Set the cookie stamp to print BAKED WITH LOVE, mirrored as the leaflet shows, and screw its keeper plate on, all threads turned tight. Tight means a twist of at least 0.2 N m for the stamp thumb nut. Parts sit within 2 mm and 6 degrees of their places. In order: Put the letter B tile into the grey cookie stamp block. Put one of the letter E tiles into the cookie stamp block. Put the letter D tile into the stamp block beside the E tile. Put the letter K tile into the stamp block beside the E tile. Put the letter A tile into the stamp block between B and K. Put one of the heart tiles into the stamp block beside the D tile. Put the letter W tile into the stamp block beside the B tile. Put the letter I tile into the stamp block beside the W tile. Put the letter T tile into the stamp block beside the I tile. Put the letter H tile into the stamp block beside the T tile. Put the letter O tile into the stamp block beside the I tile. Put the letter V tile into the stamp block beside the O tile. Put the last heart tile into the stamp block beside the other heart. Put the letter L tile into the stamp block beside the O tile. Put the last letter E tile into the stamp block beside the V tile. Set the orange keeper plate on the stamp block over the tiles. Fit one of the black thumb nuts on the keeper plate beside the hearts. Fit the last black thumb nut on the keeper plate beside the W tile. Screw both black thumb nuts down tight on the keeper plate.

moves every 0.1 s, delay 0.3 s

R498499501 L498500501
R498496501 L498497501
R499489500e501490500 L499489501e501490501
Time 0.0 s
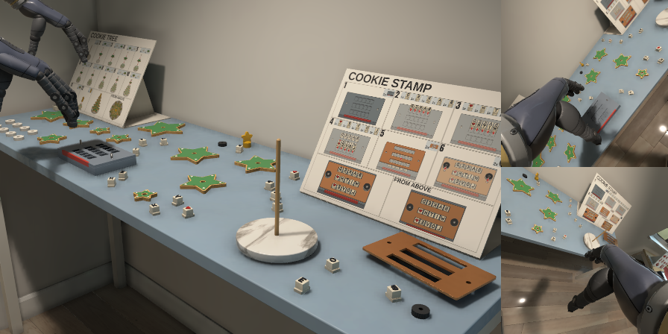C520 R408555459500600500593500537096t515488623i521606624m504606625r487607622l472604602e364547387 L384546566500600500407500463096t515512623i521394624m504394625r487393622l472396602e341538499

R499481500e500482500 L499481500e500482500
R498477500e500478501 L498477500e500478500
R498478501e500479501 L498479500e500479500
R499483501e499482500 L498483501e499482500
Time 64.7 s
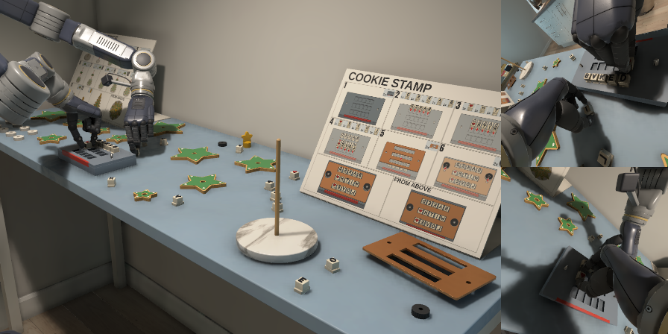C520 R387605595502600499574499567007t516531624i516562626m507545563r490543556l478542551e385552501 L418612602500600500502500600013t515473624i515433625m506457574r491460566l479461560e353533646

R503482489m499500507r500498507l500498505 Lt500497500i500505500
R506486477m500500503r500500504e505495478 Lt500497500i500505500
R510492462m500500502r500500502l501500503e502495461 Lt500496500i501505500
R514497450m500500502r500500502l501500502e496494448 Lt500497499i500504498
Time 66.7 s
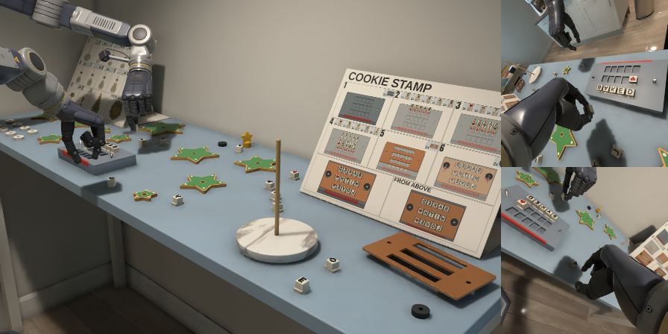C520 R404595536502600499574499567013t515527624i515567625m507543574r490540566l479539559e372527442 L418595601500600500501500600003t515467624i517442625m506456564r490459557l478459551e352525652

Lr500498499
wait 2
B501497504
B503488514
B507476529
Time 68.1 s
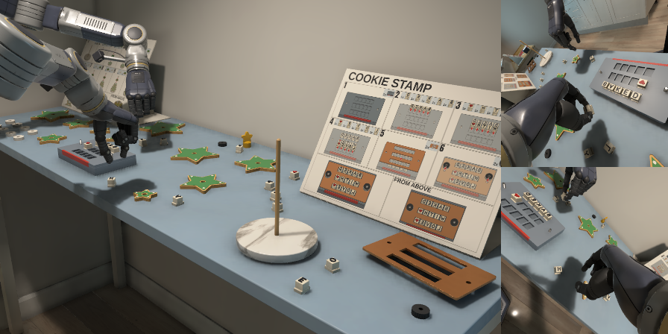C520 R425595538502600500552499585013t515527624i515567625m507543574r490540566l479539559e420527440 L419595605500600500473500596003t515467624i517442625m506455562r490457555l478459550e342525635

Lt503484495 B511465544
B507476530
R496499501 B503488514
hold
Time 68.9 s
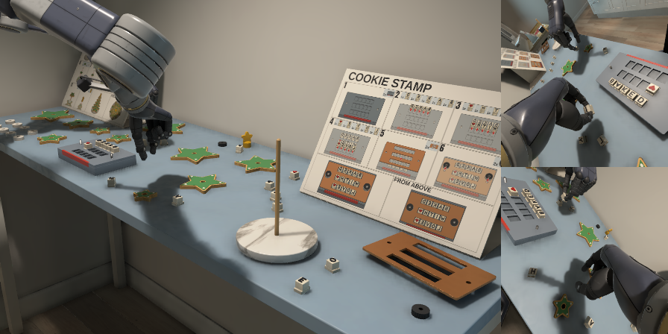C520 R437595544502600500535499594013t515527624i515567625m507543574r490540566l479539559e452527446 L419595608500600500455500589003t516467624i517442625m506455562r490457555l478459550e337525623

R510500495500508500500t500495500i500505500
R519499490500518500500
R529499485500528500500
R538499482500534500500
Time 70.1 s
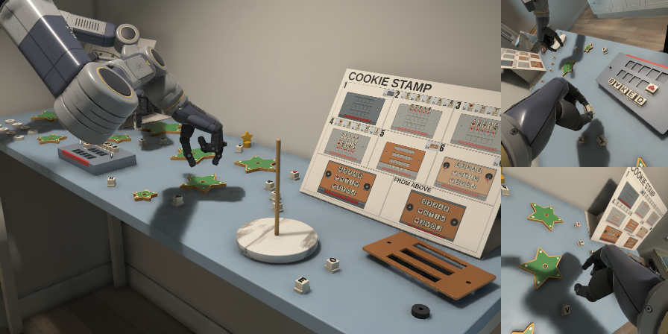C520 R475595526500600500600500505021t515522624i515572625m507543574r490540566l479539559e438546446 L419595608500600500455500589003t516467624i517442625m506455562r490457555l478459550e337525623

R546500478500542500500e517498533
R546502479500541500500e519494535
R540512481500536499500e517493534
R532523485500529499500
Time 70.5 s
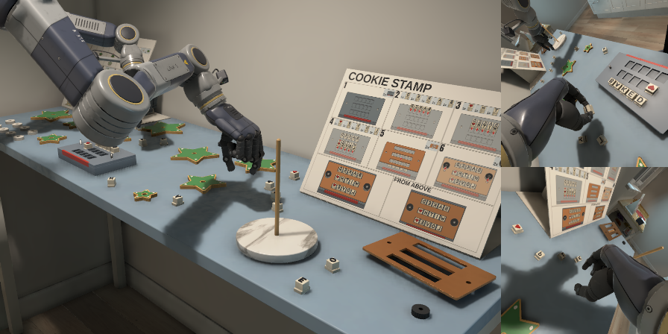C520 R496596516499600500583501445021t515522624i515572625m507543574r490540566l479539559e443548458 L419595608500600500455500589003t516467624i517442625m506455562r490457555l478459550e337525623

R518527491499516499500
R505525497499505499500
R499514499
R498504500
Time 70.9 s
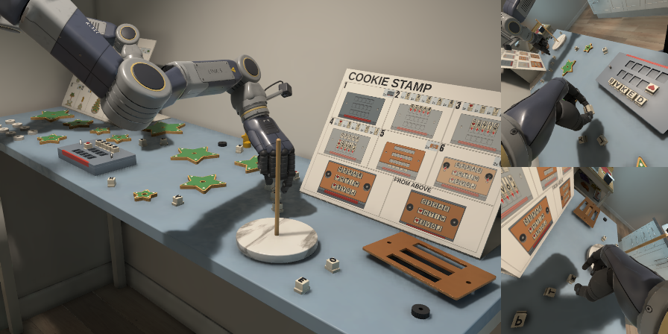C520 R510603510499600500554501416021t515522624i515572625m507543574r490540566l479539559e447546468 L419595608500600500455500589003t516467624i517442625m506455562r490457555l478459550e337525623

hold
hold
hold
hold
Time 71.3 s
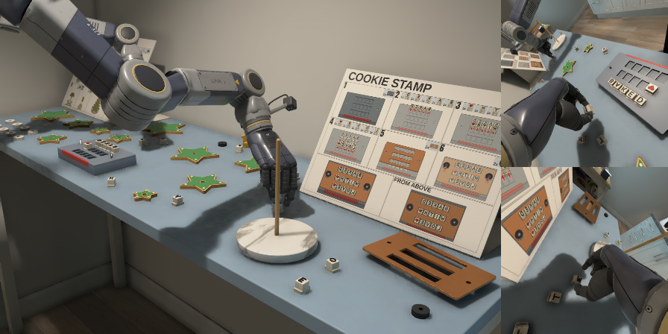C520 R510609509500600500553500415021t515522624i515572625m507543574r490540566l479539559e447547471 L419595608500600500455500589003t516467624i517442625m506455562r490457555l478459550e337525623

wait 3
R498505501501500500500t500504500i500496500 L489499509
R497511502 L479499520
R496509502t500504500i500496500 L471500529
R497503500t500504500i500496500 L466500534e479498505
Ri500496500 L469499531e482496504
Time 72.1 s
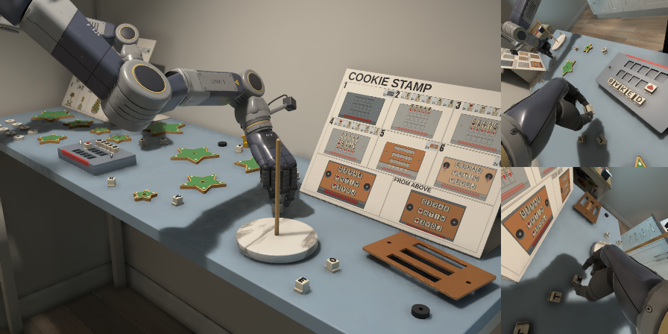C520 R510610510500600500553500415018t515524624i516570625m507543574r490540566l479539559e446548472 L417595611500600500455500589003t516467624i517442625m506455562r490457555l478459550e334525623

Rt500503500i500496500 L476499523e489496503
Rt500503500i500496500 L487500512e496499501
Rt500503500i500496500
Rt499503500i500495500
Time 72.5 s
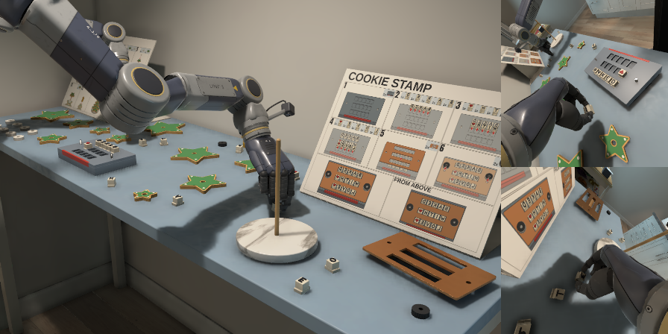C520 R509612510500600500553500415011t516528624i516565625m507543574r490540566l479539559e446548472 L404595624500600500455500589003t516467624i517442625m506455562r490457555l478459550e325524625

Rt499503500i500495500 L499499499
Rt499501500i500497500
R499499500t501505499i501494498m500500499
R499498500t502512496i502489495m500500497r500500497l501501498
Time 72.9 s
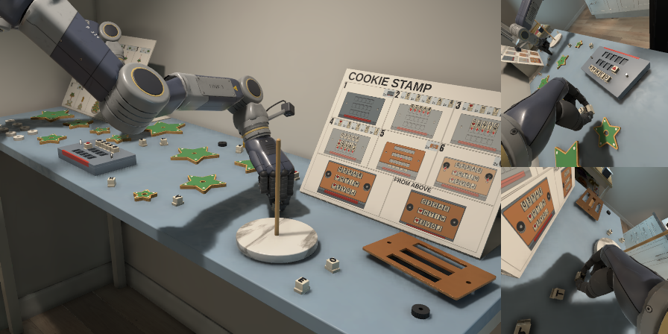C520 R510612510500600500553500415006t515531624i516561626m507543574r490540566l479539559e446549472 L402595626500600500455500589003t516467624i517442625m506455562r490457555l478459550e324525625

R499495500t502517494i503485493 Lt504484495
R499488499i503486494m500500497r500500497l501500497
R499481499i502485495m500500497r500500497l500500498e505493496
R499473500m500500497r500500497l500500498e507490495
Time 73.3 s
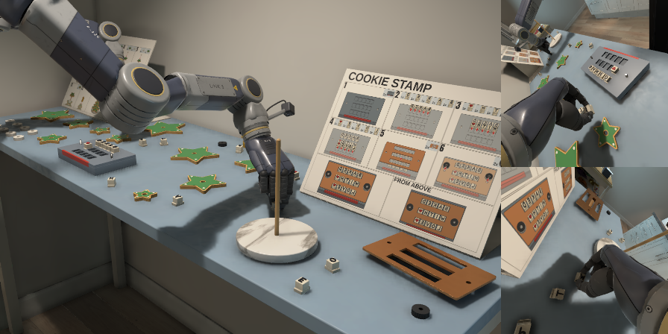C520 R509612510500600500553500415004t515532624i516558625m507544572r490540564l479539558e446548472 L402595626500600500455500589003t516467624i517442625m506455562r490457555l478459550e324524625

R495469502500498500500m500500497r500500497l500500498 Lt501485495
R480472512501491500500
R464479522501483500500i503484494m500500497r500501497l500501498
R454489528501479500500e490509491
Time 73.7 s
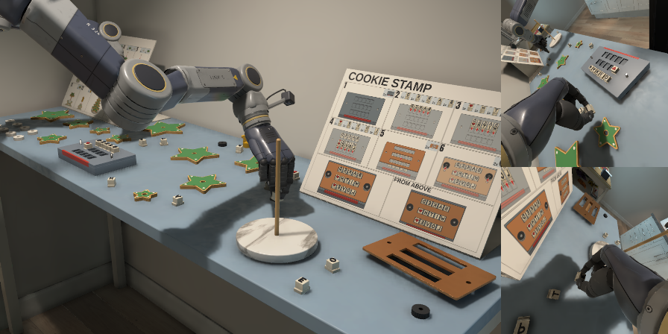C520 R509604510500600500553500415003t515533624i516559625m507544569r490540561l479540556e448546470 L402595626500600500455500589003t518467624i517442625m506455562r490457555l478459550e324524625

R450497531501477500500m500500497l500501498e490509494
R450500532502477500500m500500497r500501498l500501498e490509498
R451500532502477500500e492508500
R451500532502477501500e495506503 Lt500485495
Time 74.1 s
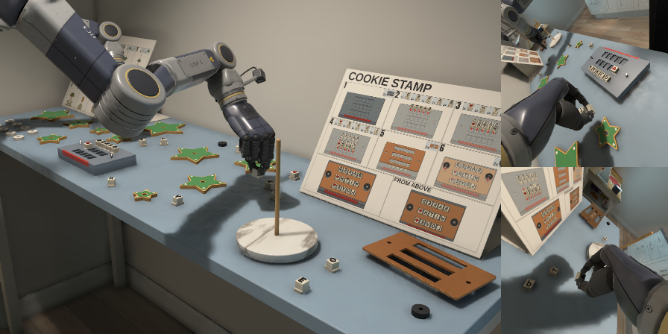C520 R494595520501600502573501432003t515533624i516559625m507544566r490541558l479540553e444549465 L402595626500600500455500589003t518467624i517442625m506455562r490457555l478459550e324524625

R450500531502477501500m500501499r499502499e496505506
R450499531502477501500e498504509
R450499531501477501500e500503512
R451500531501477501500e501502516
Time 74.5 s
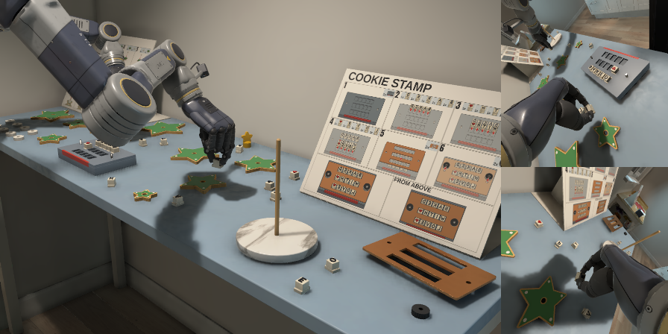C520 R475595533500600504590502457003t515533624i516559625m507544563r490541556l478541551e441552465 L402595626500600500455500589003t518467624i517442625m506455562r490457555l478459550e325524625

R451500532502477501500e502501518
R451500532502477501500e502500521
R451500531502477502500e502500524
R451499531501477502500e501500526
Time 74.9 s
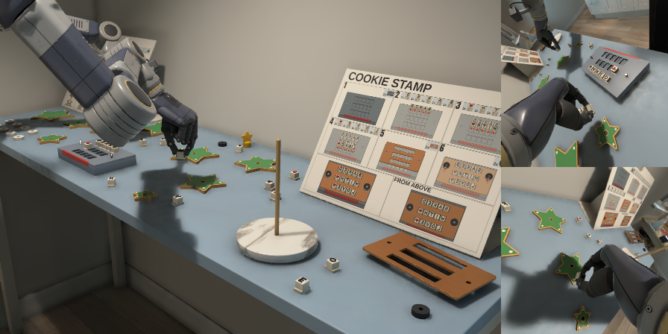C520 R451595549497600505600504495004t515533624i516559625m507545563r490543556l478541551e441553472 L402595626500600500455500589003t517467624i517442625m506455562r490457555l478459550e325524625

R451499531501477501500e500499529
R451500531502477502500e499498530
R452500531502477502500e498498531
R454500530501478502500e496496532 Lt500485495
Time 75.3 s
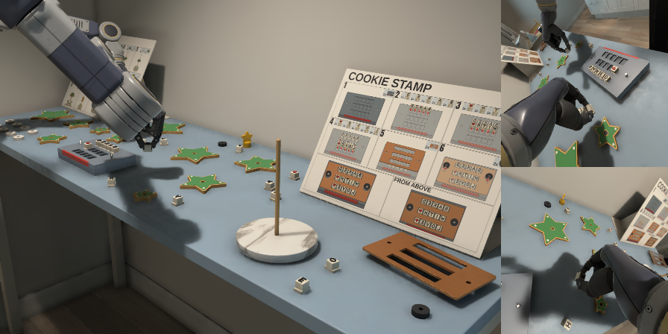C520 R429595563493600505595505530004t515533624i516559625m507545563r490543556l478541551e441553484 L402595626500600500455500589003t517467624i517442625m506455562r490457555l478459550e325524625

R457502527501480502500e495496530
R469508519501485501500e495498520
R482512511501491501500
R492508504501496501500
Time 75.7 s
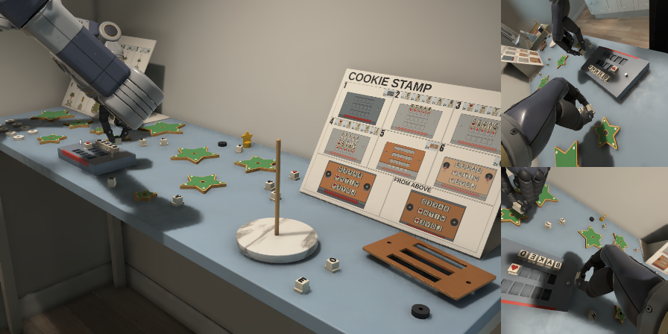C520 R408596577489599503580507560004t515533624i516559625m507545563r490543556l478541551e440552498 L402595626500600500455500589003t517467624i517442625m506455562r490457555l478459550e325524625

R498503500t502515496
hold
hold
hold
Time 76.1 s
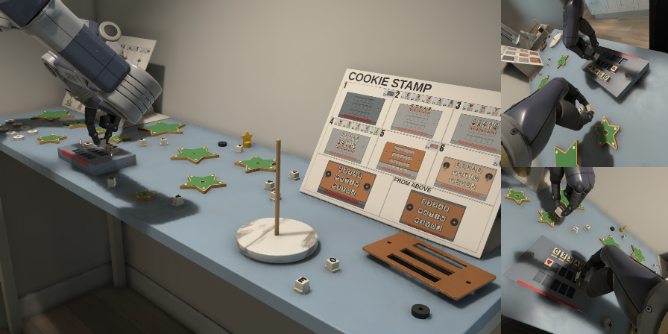C520 R401599582488599502572507569004t515533624i516559625m507545563r490543556l478541551e438552501 L402595626500600500455500589003t517467624i517442625m506455562r490457555l478459550e324524625

hold
R501499498
hold
R500500498
hold
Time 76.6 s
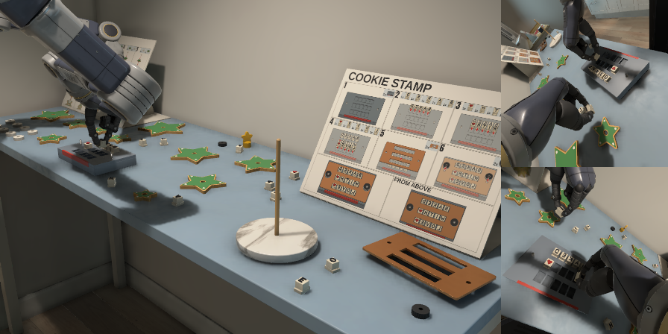C520 R401600582487599502572507569004t515533624i516559625m507545563r490543556l478541551e438552500 L402595626500600500455500589003t517467624i517442625m506455562r490457555l478459550e324524625

hold
Rt503515495
R500503499500501499500
R501510498500504499500
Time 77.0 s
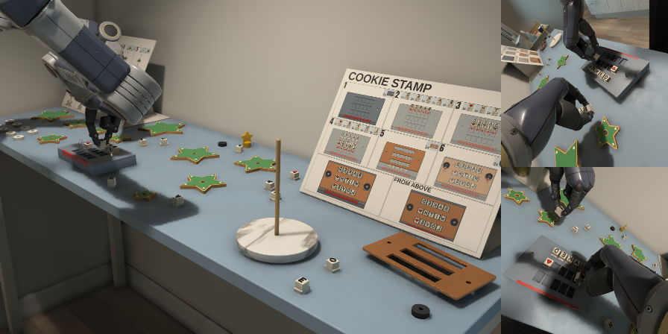C520 R401600581487599502572507569004t515533624i516559625m507545563r490543556l478541551e438552500 L402595626500600500455500589003t517467624i517442625m506455562r490457555l478459550e324524625

R501513498500504499500
R500510499
R501506499
R503502499
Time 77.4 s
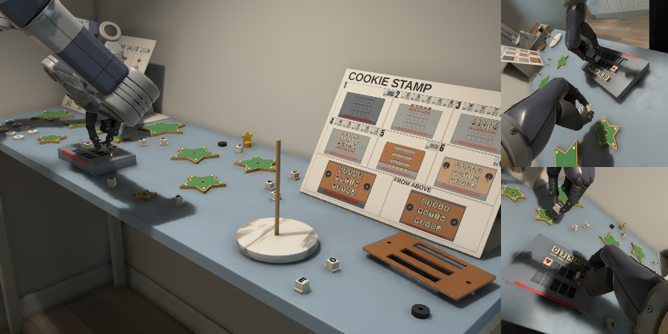C520 R402603581489599503575507566004t516533624i516559625m507545563r490543556l478541551e437554500 L402595626500600500455500589003t517467624i517442625m506455562r490457555l478459550e324524625

R502501499500500497500
R499501499499500492500
R497502499498500490500e496496517
R497503500498500493500
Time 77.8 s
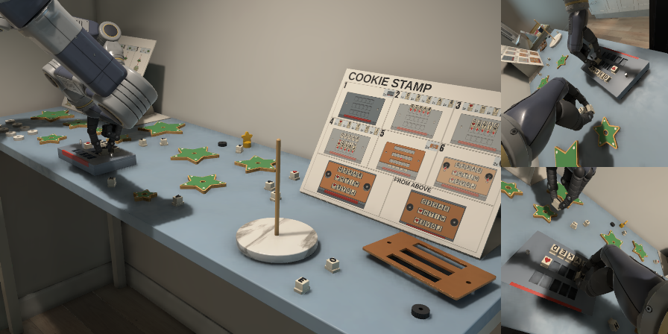C520 R402605581489599503575506566004t516533624i516559625m507545563r490543556l478541551e436554499 L402595626500600500455500589003t517467624i517442625m506455562r490457555l478459550e324524625

R498503500499500496500
hold
Lt499485495
hold
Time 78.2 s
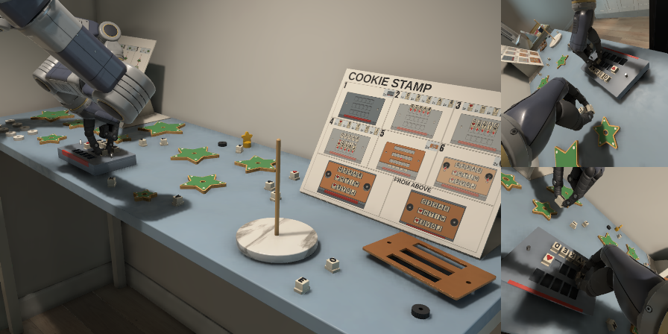C520 R402606582501600500575500566004t516533624i516558625m507545563r490543556l478541551e435553505 L402595626500600500455500589003t517467624i517442625m506455562r490457555l478459550e325524625

hold
R499500498t501508498i501492498
R499500497t501500500i500500501 Lt503485495
R498499497t500498500i500501500
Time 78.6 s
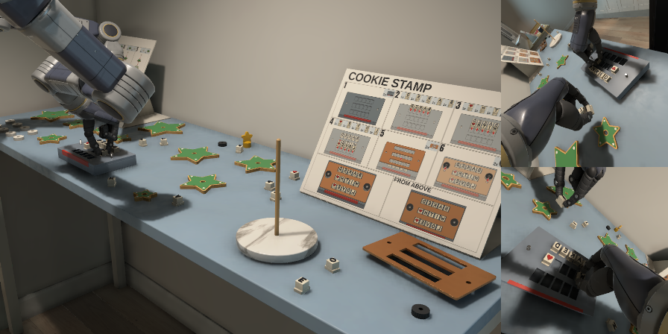C520 R402606582501600500575499566004t516533624i516558625m507545563r490543556l478541551e434553506 L402595626500600500455500589003t514467624i517441625m506455562r490457555l478459550e325524625

R498498497t500497500i500502499
R499494498t500496500i500503499
R500488498t500496500i500505499m500500502r500499502l500499502 L500499497500498500500
R500483499t499497500i499505500m500497504r501497503l500499504 L499499492501491500500
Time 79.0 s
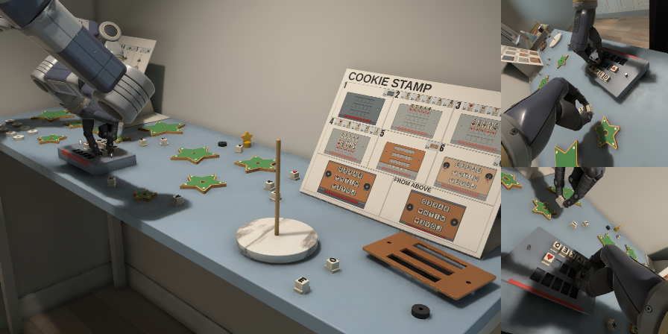C520 R401606581501600500575499566007t516531624i516561626m507545563r490543556l478541551e434553505 L402595626500600500455500589003t515467624i517441625m506455562r490457555l478459550e325524625

R502480498m500498508r500499505l500499503 L498500485502482500500
R510481494m500499507r500499503l501499505e510493496 L497500477502471499500e463503498
R520486488m499501505r500501505l501499504e515493486 L497499471503464499500
R527492484m499501504l501499504e517495476 L498498471502466499500
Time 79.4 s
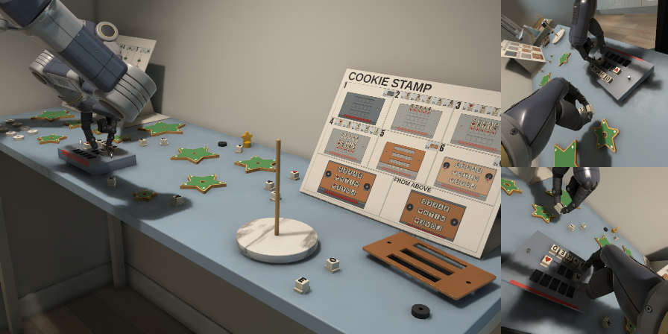C520 R402599581501600500575499566012t516527624i516566625m507542567r490541559l478540554e435552506 L402596623500600501443499582003t515467624i517441625m506455562r490457555l478459550e318526625

R532497483e517495471 L499498474502470499500
R534499482r500500502e517494469 L499499477502472500500e488495500
R533499482500499500500e516493468 L499500477501473500500e490510494
R533499482r500499501e514491467 L499500477501473500500e493521490
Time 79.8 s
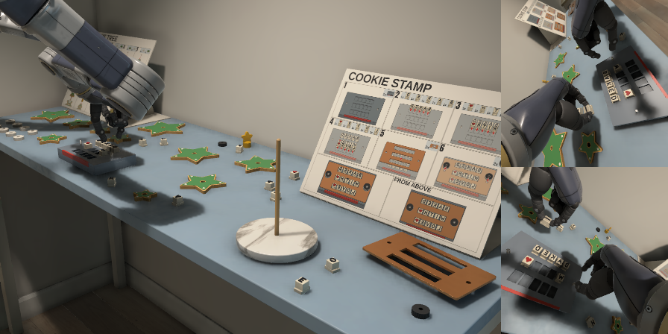C520 R413595575501600500575499566013t515527624i515567625m506543573r490542564l479539559e442550496 L400596612499600505411497545003t515467624i517441625m506455562r490457555l478459550e305522625

R533499482r500499501e512489467 L498499478501472501500e496529486
R538500480m500500501e512487464 L498499476502469501500
R544500477e513483459 L499500473503464502500t504485495
R549499474500499500500 L499499471503460502500
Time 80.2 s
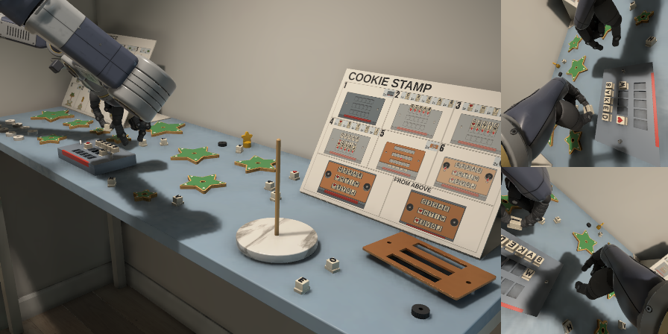C520 R427595568501600500574499567013t515527624i515567625m506543574r490541565l479539559e448546482 L400596602496600505400496506003t515467624i517441625m506455562r490457555l478459550e301530621

R553499472 L499500471502459502500
R554500471e505476459 L498505474502464502500
R554500472500499501500e504473464 L497512481502475503500
R553499472e502474469 L497513489501485502500
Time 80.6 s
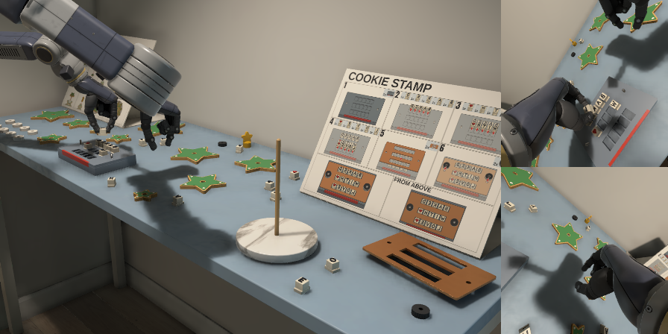C520 R448595557501600500574499568013t515527624i515567625m506543574r490540566l479539559e452538463 L399595590491600504413494452003t517467624i517442625m506455562r490457555l478459550e308551607

R553499472e502474474 L498508496
R553499473e502474480
R553499473500499500500e503474486
R553499472e505473491 L499500500500500501500
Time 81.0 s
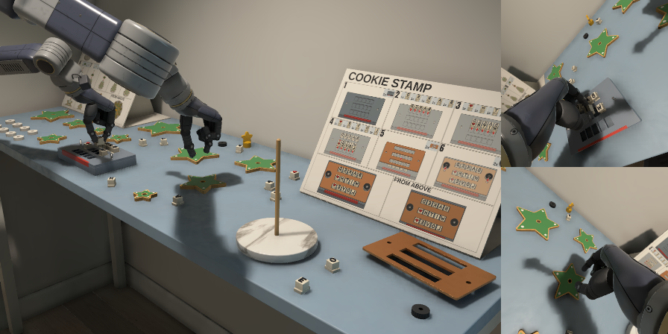C520 R472596544500600500573500568013t515527624i515567625m506543574r490540566l479539559e454526449 L399600585489599503428494431003t517467624i517442625m506455562r490457555l478459550e315559599

R553500472e506474496
R550505474
R544515477500499500500
R532524483
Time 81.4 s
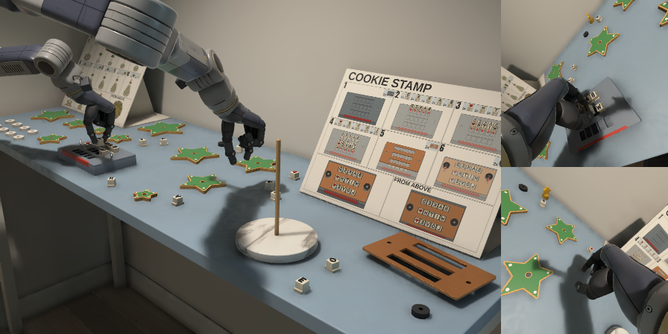C520 R496596532500600500572500569013t515527624i515567625m506543574r490540566l479539559e455515444 L399600585488599503428493431003t517467624i517442625m506455562r490457555l478459550e315559599

R514528492500500499500
R501523499e500514508
R497511500
L498499500t501485495
